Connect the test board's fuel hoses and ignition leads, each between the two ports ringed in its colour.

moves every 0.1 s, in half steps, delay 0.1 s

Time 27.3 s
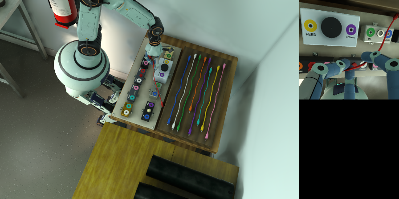C565 R529821456505598478430488429015t500493646i529517647m495504643e456708470

R519488397486506495500m505496497
R518492403488500497500
R516494414489500498500
R514496428490500500500
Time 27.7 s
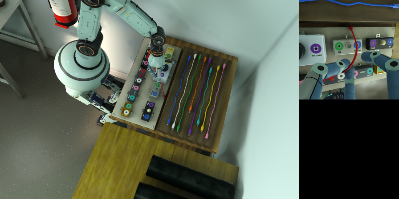C565 R533818434507595470425485436014t500493646i529517647m497503643e459708470

R514498438489500498500
R512500442489500498500
R511500445490500497500
R511502445488500497500
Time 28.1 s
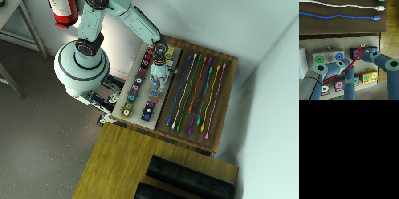C565 R536817420507593463425481437014t500493646i529517647m497503643e465709468

R510502446485500496500
R510504453483500497500
R508506460482500496500
R506504471485500496500
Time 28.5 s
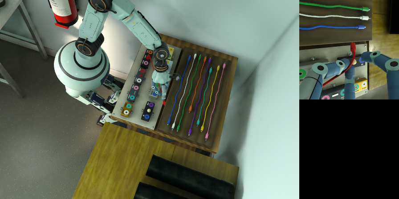C565 R538818408509588454424476439014t500493646i529517647m497503642e469711466

R503504480489500498500
R503502490
R502500496497500500500
R500500497
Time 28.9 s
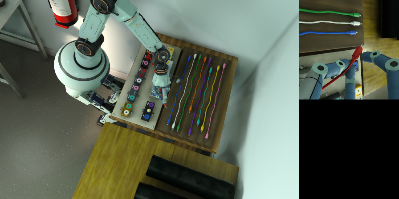C565 R540819403511584447424473441014t500493646i529517647m498503642e471711465

hold
hold
hold
R497500510t500497501i495497500m494501505
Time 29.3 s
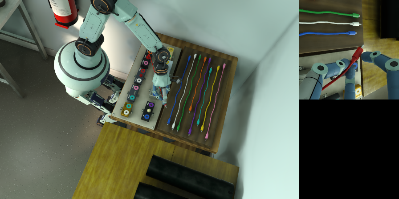C565 R540819403511584446424473441014t500493646i529517647m498503642e471711465

R496500518
R495500521i495497499m495501503
R496500518i495497500
R498500511i495497500
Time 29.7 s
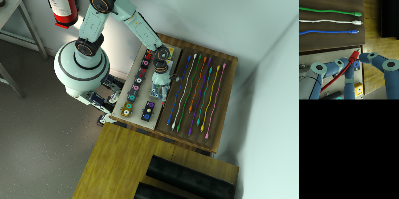C565 R539819406511584446424473441015t500490647i525514647m493504647e470711466

R500500507m499500500
R500500503i495497500
Ri495497500
Ri495497500
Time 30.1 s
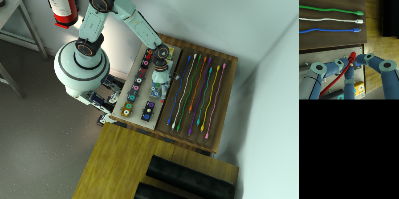C565 R539819408511584446424473441012t500490647i520511647m492505646e469711466

Ri495497500
Ri495497500
Ri495497500
Ri495497500
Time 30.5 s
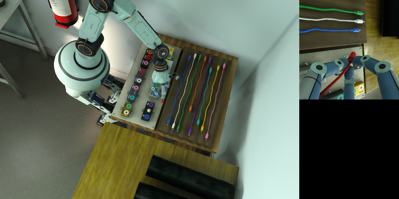C565 R539819408511584446424473441008t500490647i514508647m492505646e469711466

Rt500504498i496498497m504498498
Rt500508497i493496495m508495496
Rt500505498i496498497m505497498
Ri496497498
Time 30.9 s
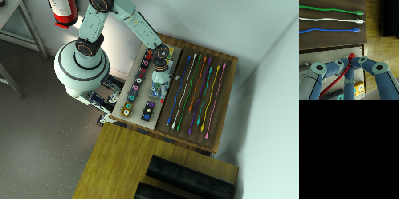C565 R539819408511584446424473441002t500491646i510507646m494503645e469711466

Rt500504498i495496497m503498498
Rt500505497i494495496m504498497
Rt500506497i493495496m505497497
hold
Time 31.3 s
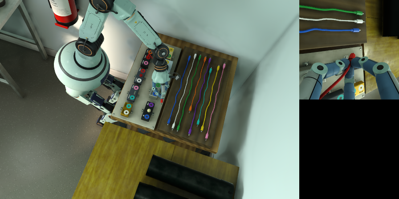C565 R539819408511584446424473441001t500492646i510507646m496503645e469711466

hold
R489488523513502498500
R478476548525506494500
R466468569535510494500
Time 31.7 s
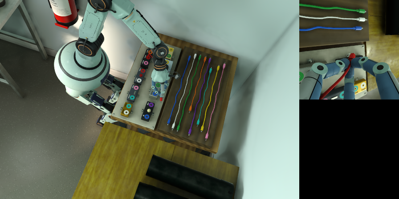C565 R537817411511587452423477441001t500492646i510507646m496503645e467710467

R461470586544512492500t500507497i492494496m506496497
R460476594547512493500i491493495m507496496
R458484595548512495500i492494495m506496496
R458494598549512496500t500505498i494495497m504498498
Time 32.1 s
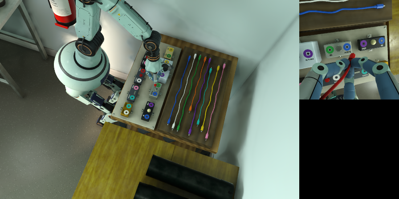C565 R529812430513597479417499444000t500493646i510507646m496503645e453707472

R458504598548512497500
R458520595539510499500
R460534591530508500500
R469546572518504501500
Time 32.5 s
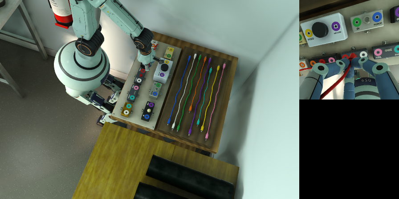C565 R519814451515599507413516454000t500492647i510507646m496503645e443706477

R478554551
R487552529
R493546515
R496534505t500506497m504497497
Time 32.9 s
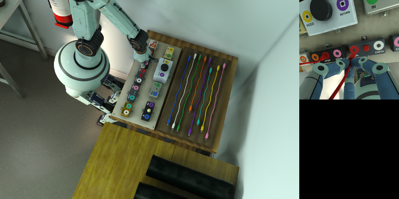C565 R515825461514598512412518456000t500492647i510507647m496503645e443706475

R498524501500502500500
R500514500
R500506500
R500502500
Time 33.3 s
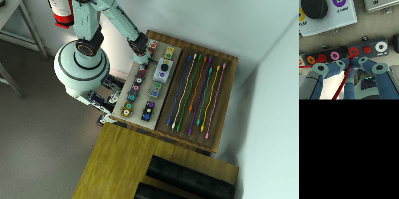C565 R515830462514598512412518457000t500492647i510507646m496503645e448707474

hold
hold
R500510500
R500518500
R500518503
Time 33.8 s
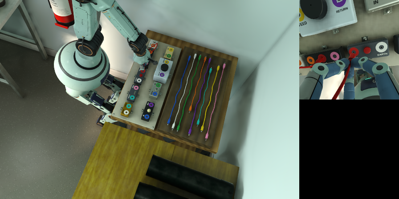C565 R515831462514598512412518456000t500492647i510507646m496503645e448707473

R498512504
R495510504
R497510502
R498510501
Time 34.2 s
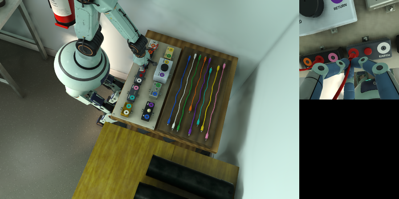C565 R514834462514598512412518456000t500492647i510507646m496503645e451707472

R500510500
R500510500
R502510499t500507496i492494495m506496496
Rt500508496i491493495m507496496
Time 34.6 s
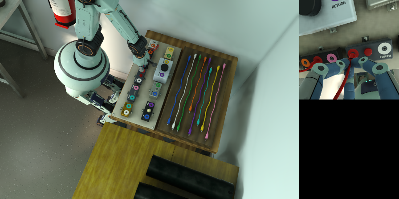C565 R514835462514598512412518456000t500493647i510507646m496503645e452707472

Rt500509496i490492494m508495495
hold
hold
R500492500t500509495
R500482500
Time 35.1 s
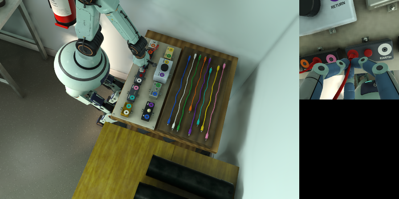C565 R514836462514598512412518456000t500493647i509507646m496503645e453707472

R500480500t500507497i493494496m505496497
R500484500t500506497i495496497m504497498
hold
Ri495495497
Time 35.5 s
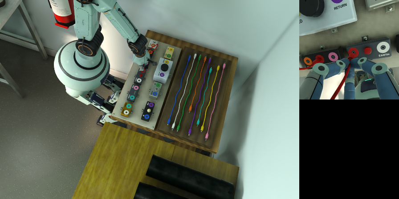C565 R514833462514598512412518456000t500493647i508506646m497503645e450707473

hold
hold
R499500498
R499500496
R498502497
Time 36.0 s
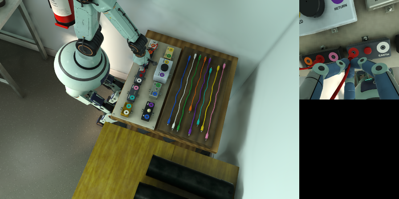C565 R514832462514598512412518456000t500493647i508507646m497503645e450707473

R497504500
R497506502
R498508504
R498510501
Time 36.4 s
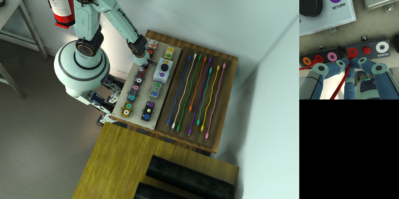C565 R514833462514598512412518457000t500493647i508507646m497503645e450707473

R500512500
R502510499
R502508499
hold
